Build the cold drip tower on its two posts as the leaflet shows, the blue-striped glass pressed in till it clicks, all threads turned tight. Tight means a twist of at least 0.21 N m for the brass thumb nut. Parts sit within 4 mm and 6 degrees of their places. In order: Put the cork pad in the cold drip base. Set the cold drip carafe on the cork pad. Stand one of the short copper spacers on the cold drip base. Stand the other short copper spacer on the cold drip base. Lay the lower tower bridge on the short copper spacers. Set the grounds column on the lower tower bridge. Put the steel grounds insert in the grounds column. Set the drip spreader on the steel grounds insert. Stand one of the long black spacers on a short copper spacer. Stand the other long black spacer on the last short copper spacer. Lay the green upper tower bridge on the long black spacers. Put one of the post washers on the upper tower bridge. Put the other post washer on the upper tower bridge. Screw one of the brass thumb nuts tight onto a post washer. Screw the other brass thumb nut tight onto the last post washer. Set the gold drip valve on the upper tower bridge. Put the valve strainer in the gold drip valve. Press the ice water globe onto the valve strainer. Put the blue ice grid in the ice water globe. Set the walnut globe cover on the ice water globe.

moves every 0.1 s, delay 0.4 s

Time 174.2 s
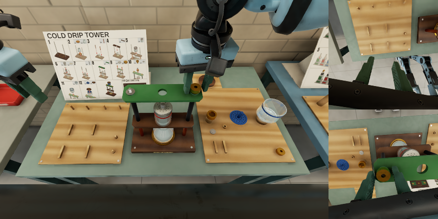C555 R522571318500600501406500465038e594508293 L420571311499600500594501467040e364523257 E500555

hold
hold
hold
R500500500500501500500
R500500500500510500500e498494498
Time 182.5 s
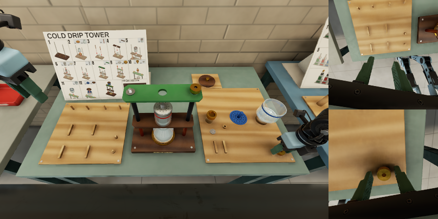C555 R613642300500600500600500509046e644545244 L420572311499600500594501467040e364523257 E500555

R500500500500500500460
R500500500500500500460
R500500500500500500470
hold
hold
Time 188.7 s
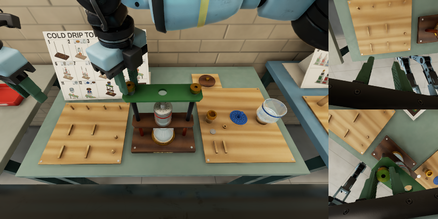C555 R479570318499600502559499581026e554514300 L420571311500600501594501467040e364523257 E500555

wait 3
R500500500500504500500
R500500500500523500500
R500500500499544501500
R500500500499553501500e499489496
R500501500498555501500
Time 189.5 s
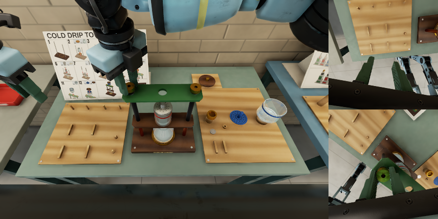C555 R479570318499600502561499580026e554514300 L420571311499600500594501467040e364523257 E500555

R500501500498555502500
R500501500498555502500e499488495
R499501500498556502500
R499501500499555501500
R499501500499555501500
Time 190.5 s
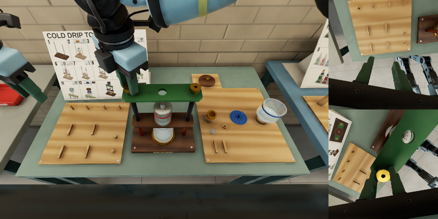C555 R479570318499600502557502418026e552503295 L420571311499600501594501467040e364523257 E500555

R499501501499555501500e491485489
R499501501498555501500
R499501501499555501500
R499501501499552501500
R499501501499536501500
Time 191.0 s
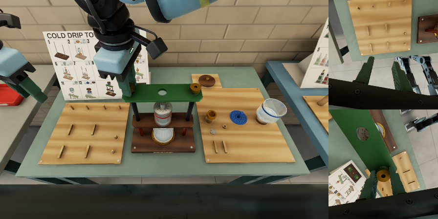C555 R479570318498600502457501410026e548495290 L420571311499600500594501467040e364523257 E500555

R499501501499518501500
R499501501499507501500
hold
hold
R500500500500500500500
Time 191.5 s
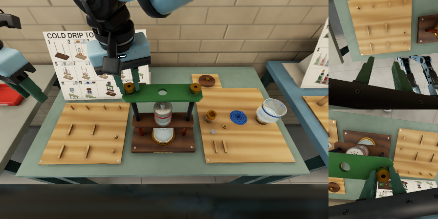C555 R479570318499600502404499473026e545490286 L420571311499600501594501467040e364523257 E500555

hold
hold
hold
R500500501500500500512
hold
R500500500
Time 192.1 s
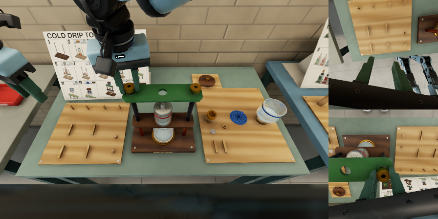C555 R479570318499600502403499477026e544490285 L420571311499600500594501467040e364523257 E500555

hold
R500500500500498500500
R499500500500480500500e509512511
R499501501501458500500
R501502502501448500500
R500500500501445499500
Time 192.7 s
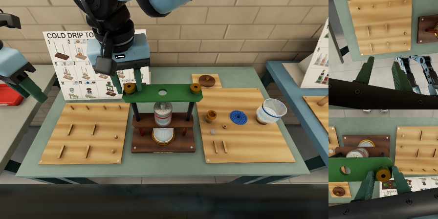C555 R479570318499600502403499476038e544490285 L420571311499600501594501467040e364523257 E500555

R500500499501445499500
R500500500501445500500e507513509
R500500501501445500500
R500500500501445499500
R500500500501445499500e503511506
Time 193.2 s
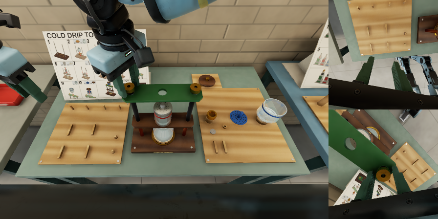C555 R479571318499600502471502404038e550499293 L420571311500600501594501467040e364523257 E500555

R500500500501445499500
R500500500501445499500
R500500500501445500500
R500500500501445500500e503511505
R500501500501445499500
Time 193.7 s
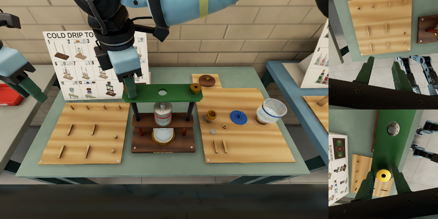C555 R479570318499600502560502420038e553506297 L420571311500600501594501467040e364523257 E500555

R499500500501444499500
R500500500501445499500e500508503
R500500500501445499500
R500500500501445499500
R500500500501445500500
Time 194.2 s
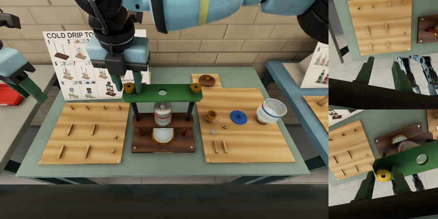C555 R479570318498600502599501513038e554513300 L420571311499600500594501467040e364523257 E500555

R500500500501446500500e501506502
R500500500501464499500
R500500500501486499500
R500500500500497500500
hold
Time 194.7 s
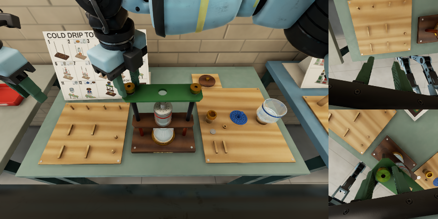C555 R479571318498600502539499592038e555517301 L420571311499600501594501467040e364523257 E500555

hold
R500500500500500500462
hold
hold
hold
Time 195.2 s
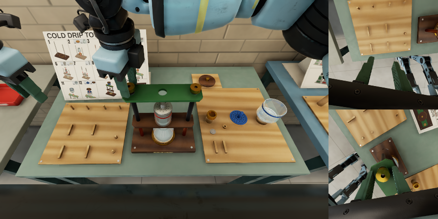C555 R479571318498600502527499596038e555517301 L420571311499600500594501467040e364523257 E500555

R500500500500502500500
R500501500500519500500
R500501500500541500500
R500501500499553501500
R500501500499555501500
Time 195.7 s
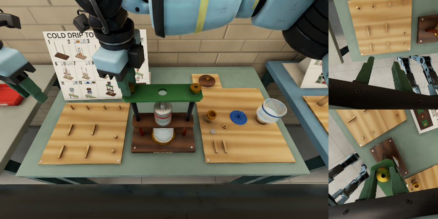C555 R479571318498600502532499595027e555517301 L420571311499600500594501467040e364523257 E500555

R500501500498555501500e499491497
R500501500498555501500
R500501500499555501500
R499501500499555501500e499490496
R499501500499555502500
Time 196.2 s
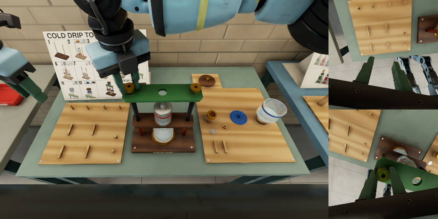C555 R479570318499600502593500536027e554513300 L420571311499600500594501467040e364523257 E500555

R499501500499555502500
R499501500499556501500e498487494
R499501500499555501500
R499501500500555501500
R499501500499555501500
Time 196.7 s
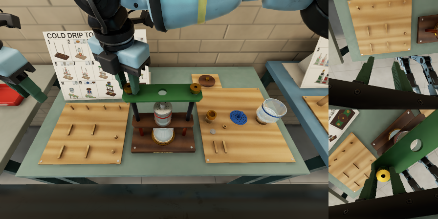C555 R479571318499600502578502437027e553508298 L420571311499600501594501467040e364523257 E500555

R499501500499555501500e494486492
R499501500499556501500
R499501501499556501500
R499501501499555501500
R499501501499555501500e490485489
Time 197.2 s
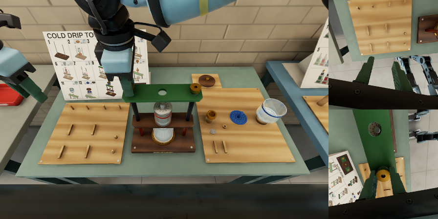C555 R479571318499600502484501401027e551501294 L420571311499600500594501467040e364523257 E500555

R499501501499555501500
R499501501499552501500e495494495
R499501501499547501500e501503502
R499501501499531501500e503505504
R499501501500512501500
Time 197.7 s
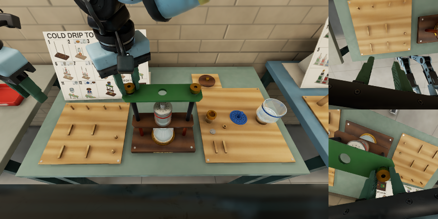C555 R479571318499600502407499464027e547493289 L420571311499600501594501467040e364523257 E500555

hold
hold
R499501501500523501500
R499502501499545501500
R500501501500546501500e499497498
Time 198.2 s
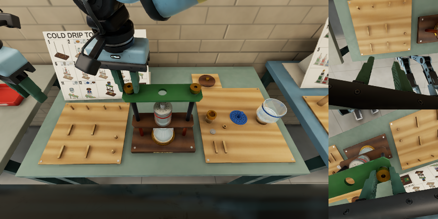C555 R479571318499600502401499511027e547494289 L420571311499600501594501467040e364523257 E500555

R500501501500538501500e505505505
R500501501500522501500
hold
R500501501500501500500
hold
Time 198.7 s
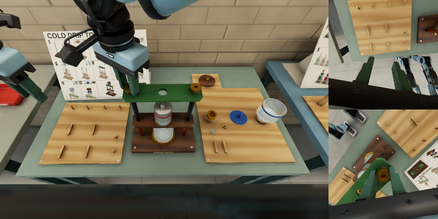C555 R479571318499600502429498570027e547492288 L420571311499600500594501467040e364523257 E500555

hold
R500501501500499500511
hold
hold
hold
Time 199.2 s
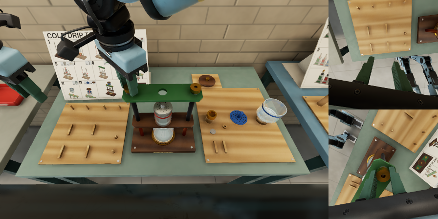C555 R479571318499600502431498572027e547493288 L420571311499600501594501467040e364523257 E500555

R500500500501496500500
R500500500501477500500
R500500500501456500500
R500500500501446499500
R500500500501445499500
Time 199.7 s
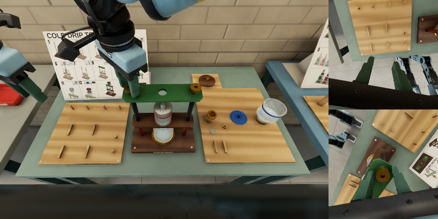C555 R479571318499600502426497567038e547493288 L420571311500600501594501467040e364523257 E500555

R500500500501445499500
R500500500501445499500
R500500500501445500500
R500500501501445500500
R500500500501445499500e503510505
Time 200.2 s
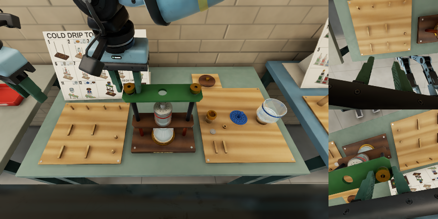C555 R479571318499600502401499483038e551500294 L420571311500600501594501467040e364523257 E500555

R500500500501445499500
R500500500501445499500
R500501500501445500500
R500500500501445500500
R500500500501445499500e502509503
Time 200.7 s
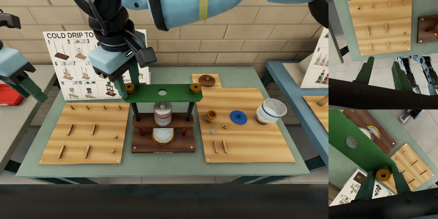C555 R479571318499600502465501406038e553508298 L420571311500600501594501467040e364523257 E500555

R500500500501445499500
R500500500501445499500
R500500500501445500500e502506502
R500500500501444500500
R500500500502445499500
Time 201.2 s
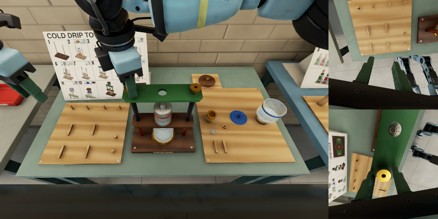C555 R479571318499600502571502430038e554514300 L420571311499600501594501467040e364523257 E500555

R500500500502445499500
R500500500501445499500
R500500500501445499500
R500500500501445499500
R500500500501446499500e500505501
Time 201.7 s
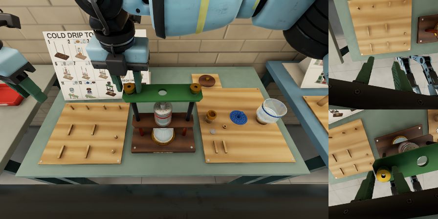C555 R479571318498600502599501517038e555518302 L420571311499600501594501467040e364523257 E500555

R500500500501456499500
R500500500501469500500
R500500500500484500500
R500500500500495500500
R499500500500499500500
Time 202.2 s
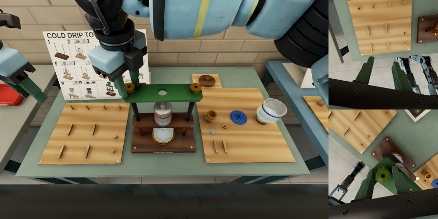C555 R479571318499600502541499591038e555522303 L420571311499600500594501467040e364523257 E500555

hold
hold
R500500500500500500462
hold
hold
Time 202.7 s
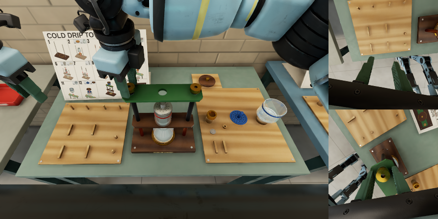C555 R479571318498600502527499596038e555523303 L420571311499600500594501467040e364523257 E500555

hold
R501500500500504500500
R501500500500524500500
R500500500499544500500e500492498
R500500500499553501500
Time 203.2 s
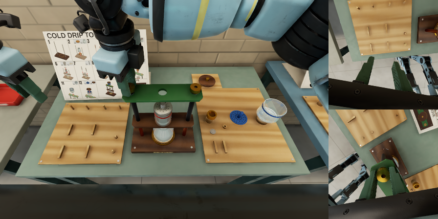C555 R479571318498600502527499596026e555523303 L420571311499600501594501467040e364523257 E500555

R500500500499555501500
R500500500498556501500
R500500500498555501500
R500500500498555502500e501493499
R499501500499555502500
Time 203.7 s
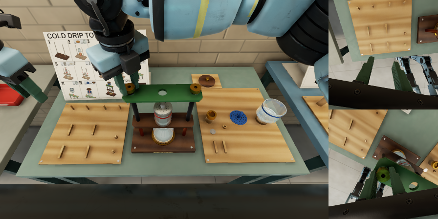C555 R479571318499600503586499551026e555520302 L420572311499600500594501467040e364523257 E500555

R499501500499555502500
R499501500499556502500e502491497
R499501500499555502500
R499501500499555502500
R499501500499555501500
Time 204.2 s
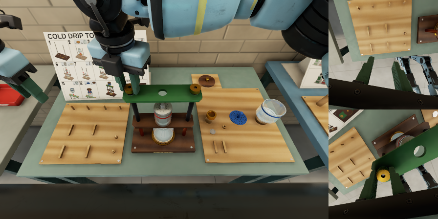C555 R479572318500600502587501451026e554517301 L420572311499600500594501467040e364524257 E500555

R499501500499555501500e498487495
R499501500499555501500
R499501501499555501500
R499501501499556501500
R499501501499556501500
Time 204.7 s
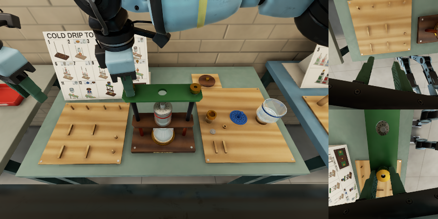C555 R479571318499600502501502400026e554510299 L420571311499600501594501467040e364523257 E500555

R499501501499555501500
R499501501499555501500e495486492
R499501501499555501500
R499501501499555502500
R499501501499555502500
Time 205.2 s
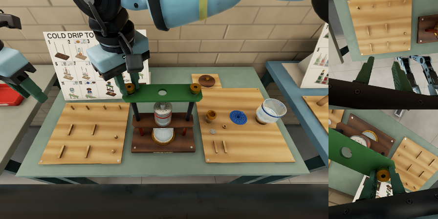C555 R479571318499600502414500449026e552504296 L420571311499600500594501467040e364523257 E500555

R499501501499555502500
R499501501499556502500e492485489
R500502501499556501500
R500502501499555501500
R500502501499552501500
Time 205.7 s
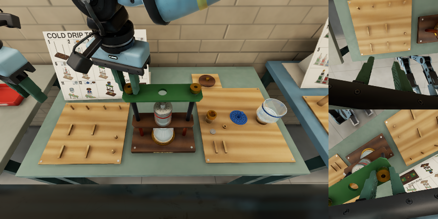C555 R479571318499600502413498549026e549496291 L420571311499600501594501467040e364523257 E500555

R500502501500536501500
R500502501500518500500
R500502501500506500500
hold
R500502501500500500500
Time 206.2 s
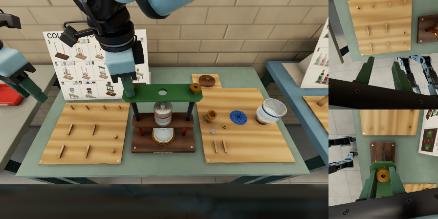C555 R479571318499600502487498599026e544490285 L420571311499600501594501467040e364523257 E500555

hold
R500500501
hold
hold
hold
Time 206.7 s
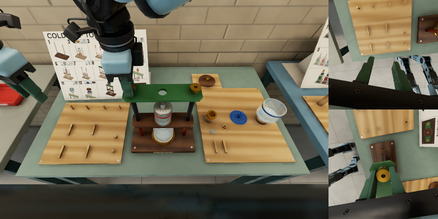C555 R479571318499600502494498600026e544489285 L420571311499600501594501467040e364523257 E500555

R500500500500500500500
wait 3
R500500500500500500512
hold
R500500500500499500500
R500501500500484500500e507508508
R500501500501462500500e514516516
R501501501501449500500
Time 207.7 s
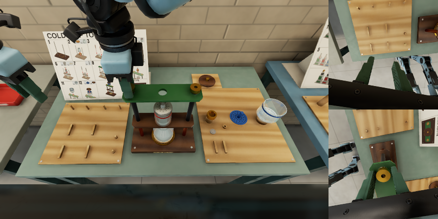C555 R479571318499600502495498600038e544489285 L420571311499600501594501467040e364523257 E500555

R500500501501445499500
R500500500501445499500
R499500499501445499500
R500500500501445500500
R500500501501445500500
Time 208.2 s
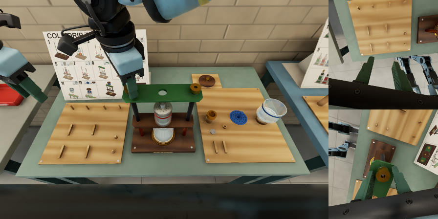C555 R479571318498600502432498573038e549496291 L420571311499600500594501467040e364523257 E500555

R500500500501445499500
R500500500501445499500e503510505
R500500500501445500500
R500500500501445500500
R500501500501445499500
